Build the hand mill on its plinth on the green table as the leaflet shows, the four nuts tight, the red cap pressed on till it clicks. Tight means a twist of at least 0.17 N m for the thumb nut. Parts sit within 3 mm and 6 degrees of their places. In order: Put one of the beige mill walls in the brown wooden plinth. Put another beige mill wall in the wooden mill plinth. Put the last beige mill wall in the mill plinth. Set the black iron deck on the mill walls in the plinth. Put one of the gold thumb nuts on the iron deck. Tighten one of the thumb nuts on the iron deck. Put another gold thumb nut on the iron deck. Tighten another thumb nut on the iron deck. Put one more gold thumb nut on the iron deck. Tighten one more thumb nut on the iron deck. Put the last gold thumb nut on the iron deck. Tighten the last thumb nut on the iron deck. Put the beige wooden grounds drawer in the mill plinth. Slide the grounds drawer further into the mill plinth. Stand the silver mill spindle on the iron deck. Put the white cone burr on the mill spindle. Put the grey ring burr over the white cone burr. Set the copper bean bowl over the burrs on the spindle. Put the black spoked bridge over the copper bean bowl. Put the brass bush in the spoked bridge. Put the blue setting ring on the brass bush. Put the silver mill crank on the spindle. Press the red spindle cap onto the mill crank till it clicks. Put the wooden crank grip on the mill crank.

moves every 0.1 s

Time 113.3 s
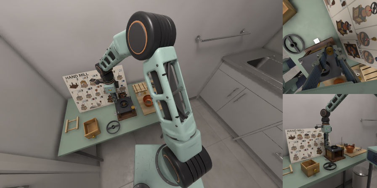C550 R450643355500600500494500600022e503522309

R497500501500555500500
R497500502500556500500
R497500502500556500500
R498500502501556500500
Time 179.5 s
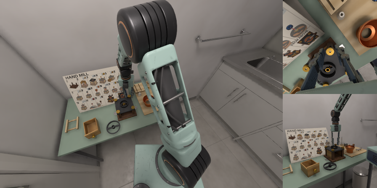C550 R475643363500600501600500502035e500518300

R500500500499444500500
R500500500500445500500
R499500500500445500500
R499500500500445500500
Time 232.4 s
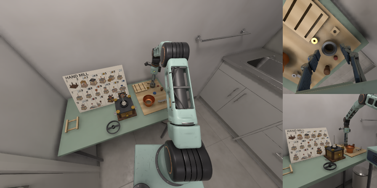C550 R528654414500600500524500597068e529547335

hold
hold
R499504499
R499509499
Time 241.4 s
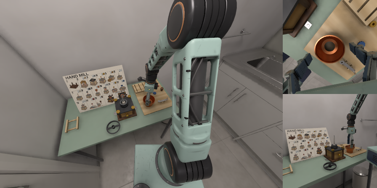C550 R514650361500600501525499597119e524514305

R500513500
R500512499
R500508499
hold
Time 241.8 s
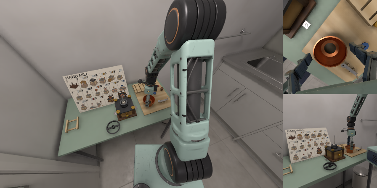C550 R514655361500600501525499597119e524517308

hold
R500499500499500500460
R500500500499500500460
R500500500500500500460
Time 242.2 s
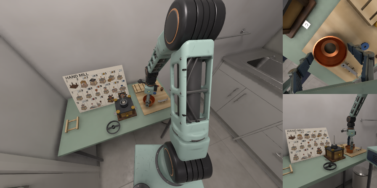C550 R514655361500600500525500597105e524517308

R500500500501500500460
R500500500500500500460
R500500500500500500490
R500500500500500500490
R500500500500500500490
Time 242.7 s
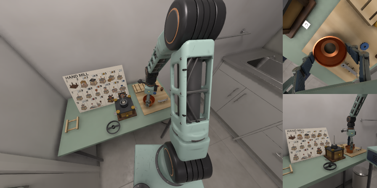C550 R514655361500600501525499597098e524517308

hold
hold
hold
hold
R498492500
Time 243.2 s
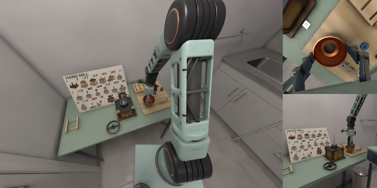C550 R514655361500600500525500597098e524517308

R495482499
R489468496
R483459494
R478454492
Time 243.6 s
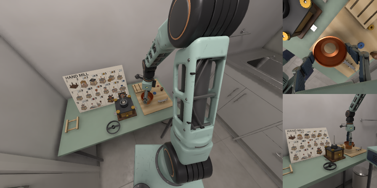C550 R509641359500600501525499597098e524511299

R474453492
R472453491
R470454490
R469456490
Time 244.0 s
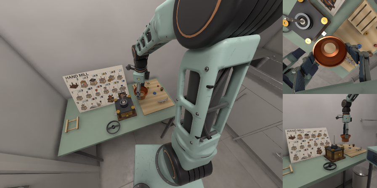C550 R498623356500600501525499597098e522505286

R468457489
R466459489
R463461488
R462468487
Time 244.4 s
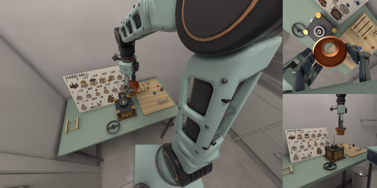C550 R483605351500600501525499597098e521503279

R462476487
R467493489
R473511491
R483532495
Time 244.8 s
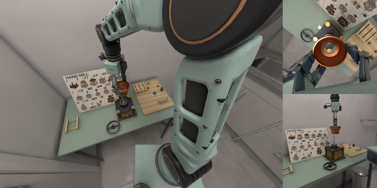C550 R468603346501600500525499597098e518504280

R491545497
R496551498
R499548499e487508515
R500536500
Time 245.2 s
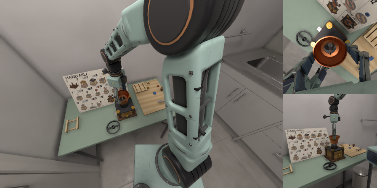C550 R466624345500600500525500597098e513507287

R500523500
R501511500
hold
hold
hold
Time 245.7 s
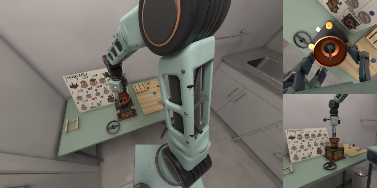C550 R467628346500600501525499597098e511508289

R500501500
R500503500
R501507500
R501509500
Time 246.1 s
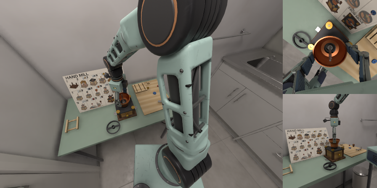C550 R467630346500600500525500597098e511509290

R500506500
hold
hold
R500501499500500500514
hold
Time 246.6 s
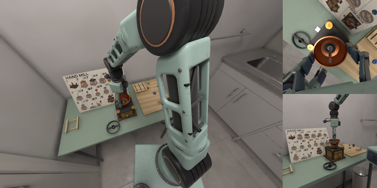C550 R467631346500600500525500597099e510509291

hold
hold
hold
hold
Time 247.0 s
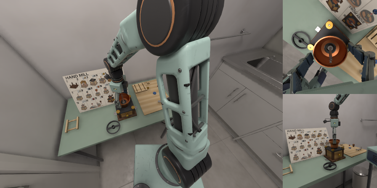C550 R467631345500600500525500597113e510509291

R499495501
R499487500
R496477497500496500500
R490469493500490500500
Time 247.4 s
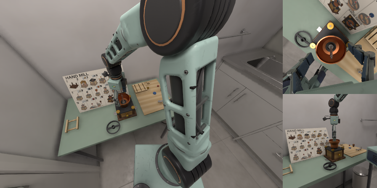C550 R465624344500600501521500598113e511508288

R481472487500484500460
R473486479500478500460
R470504471500476500460
R472521465500478500460
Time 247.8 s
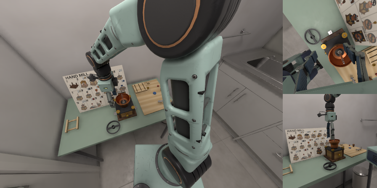C550 R454621335500600501489499599080e511507285

R478533463500484500460
R485540464499491500464
R491543466
R495547468
